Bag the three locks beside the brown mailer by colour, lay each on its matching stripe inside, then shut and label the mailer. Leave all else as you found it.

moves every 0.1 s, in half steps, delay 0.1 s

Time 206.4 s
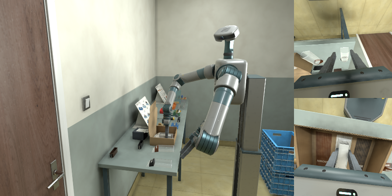C513 R544690692500600500478500402037e579566745 L556673575441580507487500401060e575609489

R502512499500500500523 L455470371498512492500
L460474393500510494500
R502494499 L471478415500508494500
R502468501 L482486449
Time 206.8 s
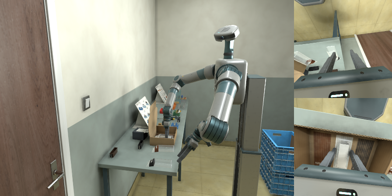C513 R544693692500600500478500403060e578568744 L548669554445583511480500402060e577584467

R504436501e500456516
R506404500e503434526
R517388493e506424529
R543394476 L502498499
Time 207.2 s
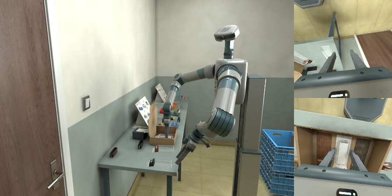C513 R544685691500600500478500403060e579562746 L546667547447584512478500402060e579575462

R574414453
R604444432
R619468420e495518491
R630482413
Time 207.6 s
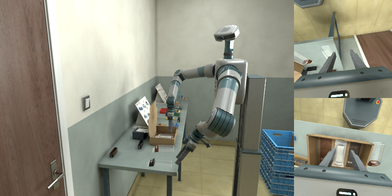C513 R553670685499600500478500403060e581555750 L546667547447584512478500402060e579575462

R631488410
R631488410
R626488414e477568454
R609490427e477562452
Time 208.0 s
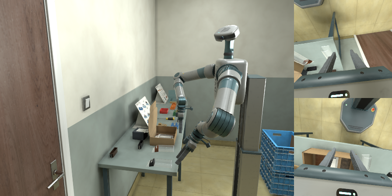C513 R574668671500600500478500403060e579563747 L546667547447584512478500402060e579575462

R586492443
R553496467
hold
hold
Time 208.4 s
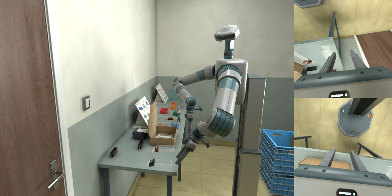C513 R589666660500600500478500403060e576572740 L546667547447584512478500402060e579575462

hold
hold
R502498499
hold
B507500500
